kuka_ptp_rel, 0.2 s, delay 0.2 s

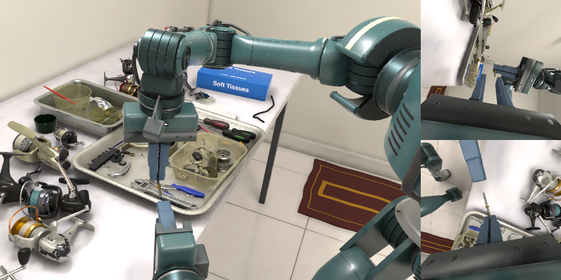R joints 79 50 -69 106 86 -105 -26, 447 -235 129, 0 -2 -100, 98 -18 0, 2. L joints 46 10 -55 73 -54 54 -172, 463 -146 110, -17 -99 -1, 0 -1 100, 22. Torso joints 286. Camera 620 299 530, -38 -77 -51, -92 39 10

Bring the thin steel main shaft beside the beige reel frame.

R: GRIP(0.3)
L: PTP_REL {A1 0.32, A2 -0.36, A3 -0.34, A4 0.52, A5 -0.36, A6 -0.81, A7 0.83}
L: GRIP(14.4)
